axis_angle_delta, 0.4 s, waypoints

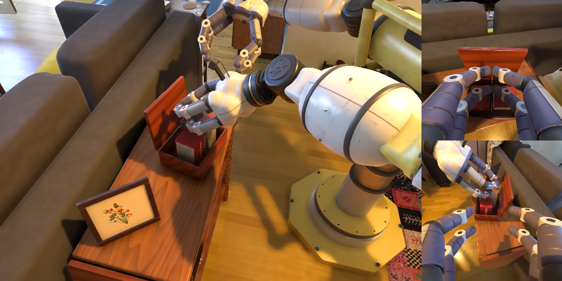R 608 -304 250, 61 52 -60, 70 -70 12, 92, tips 29 -59 235, 29 59 234, -29 59 235, -29 -59 235. L 769 -152 185, 55 -57 -61, -72 -70 0, 0, tips 29 10 234, 29 -13 235, -29 -11 234, -29 12 234. Camera 918 483 759, -22 -64 -73, -95 32 0

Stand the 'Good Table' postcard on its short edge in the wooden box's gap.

right position: 0.0 0.0 0.0; thumb: 0.0 0.0 0.0; index: 0.0 0.0 0.0; middle: 0.0 0.0 0.0; ring: 0.0 -0.1 0.0
left position: 0.0 0.0 0.0; rotation: 0.93 -0.35 -0.04 0.5; gripper: 3.6; thumb: 0.0 2.2 0.0; index: 0.0 -2.1 0.0; middle: 0.0 -2.1 0.0; ring: 0.0 2.0 0.0
